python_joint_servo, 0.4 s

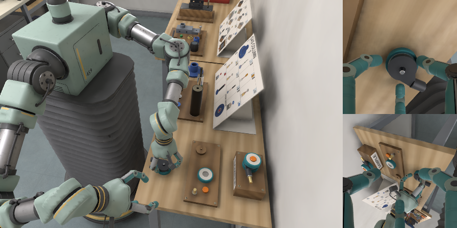R joints 4 59 15 116 119 -94 -111, 441 -362 168, 46 54 -70, -87 42 -24, 72, tips 0 -44 147, 38 22 147, -38 22 147. L joints 84 -12 -107 74 -117 87 -51, 431 -159 30, 0 -1 -100, -40 -92 1, 63, tips 0 39 146, 36 -21 147, -34 -19 147. Torso joints 328. Base. Camera 606 -632 836, -21 66 -72, 95 31 1
right.servo_j([0.072, 1.034, 0.253, 2.019, 2.075, -1.648, -1.935])
right.gripper.move(0.072)
right.move_thumb(0.000, -0.044, 0.147)
right.move_index(0.038, 0.022, 0.147)
right.move_middle(-0.038, 0.022, 0.147)
left.servo_j([1.469, -0.216, -1.866, 1.300, -2.038, 1.514, -0.887])
left.gripper.move(0.063)
left.move_thumb(0.000, 0.039, 0.146)
left.move_index(0.036, -0.021, 0.147)
left.move_middle(-0.034, -0.019, 0.147)
torso.move(0.328)
base.move(0.000, 0.000, 0.000)

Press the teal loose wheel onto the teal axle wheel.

right.servo_j([0.080, 1.032, 0.242, 2.022, 2.067, -1.645, -1.929])
left.servo_j([1.550, -0.127, -1.807, 1.477, -2.033, 1.520, -0.821])
left.gripper.move(0.053)
left.move_thumb(0.000, 0.035, 0.146)
left.move_index(0.031, -0.018, 0.147)
left.move_middle(-0.030, -0.017, 0.147)
